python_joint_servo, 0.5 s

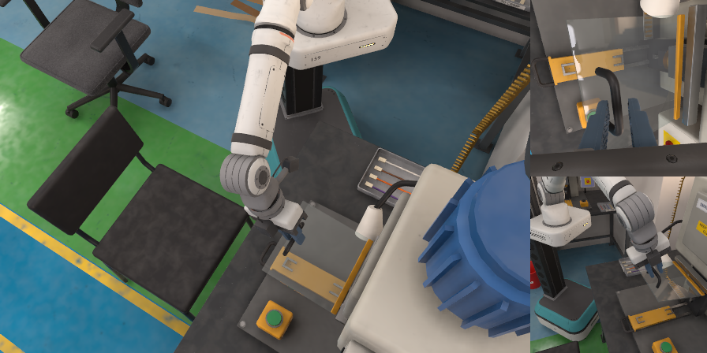R joints 29 48 64 25 64 6, 718 -260 315, 28 29 -92, 65 64 40, 20. Torso joints 589. Camera 1015 -321 1219, -44 4 -90, 25 97 -8
arm.servo_j([0.498, 0.830, 1.121, 0.444, 1.116, 0.113])
arm.gripper.move(0.020)
torso.move(0.589)

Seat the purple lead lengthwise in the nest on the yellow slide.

arm.servo_j([0.524, 0.778, 1.148, 0.456, 1.158, 0.221])
arm.gripper.move(0.024)
